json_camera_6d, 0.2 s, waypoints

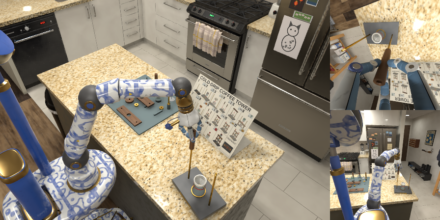R 116 110 1095, 23 76 61, 1 -62 78, 15, tips 0 -18 147, 13 7 145, -12 6 146. Base. Camera 1163, 0 -73 -68
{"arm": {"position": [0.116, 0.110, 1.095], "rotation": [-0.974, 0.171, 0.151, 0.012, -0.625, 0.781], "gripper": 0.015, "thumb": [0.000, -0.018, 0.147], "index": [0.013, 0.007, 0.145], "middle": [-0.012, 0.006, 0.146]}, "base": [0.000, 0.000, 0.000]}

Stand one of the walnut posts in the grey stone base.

{"arm": {"position": [0.116, 0.117, 1.103], "rotation": [-0.972, 0.181, 0.152, 0.012, -0.604, 0.797], "gripper": 0.000, "thumb": [0.000, -0.004, 0.140], "index": [0.012, 0.002, 0.144], "middle": [-0.006, -0.004, 0.141]}, "base": [0.000, 0.000, 0.000]}
